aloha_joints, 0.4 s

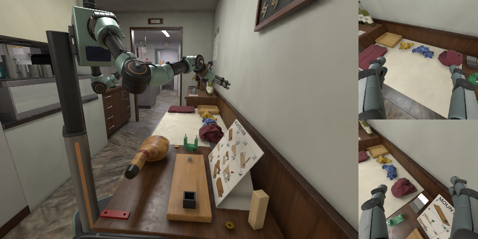R joints 3 50 107 51 -45 87, 618 -393 458, 84 19 -51, 26 -96 6, 126, tips 0 -75 146, 12 74 147, -12 74 147. L joints -3 12 132 17 -69 84, 547 218 461, 84 -18 -51, -25 -96 -7, 126, tips 0 75 145, 12 -74 147, -12 -74 147. Torso joints 935. Base. Camera -94 -1108 556, 52 80 -30, 84 -54 1
[-0.050, 0.211, 2.302, 0.304, -1.200, 1.459, 1.00, 0.000, 0.075, 0.145, 0.012, -0.074, 0.147, -0.012, -0.074, 0.147, 0.057, 0.875, 1.875, 0.890, -0.785, 1.517, 1.00, 0.000, -0.075, 0.146, 0.012, 0.074, 0.147, -0.012, 0.074, 0.147, 0.935, 0.000, 0.000, 0.000]

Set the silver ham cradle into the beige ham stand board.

[-0.061, 0.237, 2.312, 0.315, -1.191, 1.479, 1.00, 0.000, 0.075, 0.145, 0.012, -0.074, 0.147, -0.012, -0.074, 0.147, 0.046, 0.885, 1.894, 0.878, -0.783, 1.540, 1.00, 0.000, -0.075, 0.146, 0.012, 0.074, 0.147, -0.012, 0.074, 0.147, 0.935, 0.013, -0.027, 0.067]
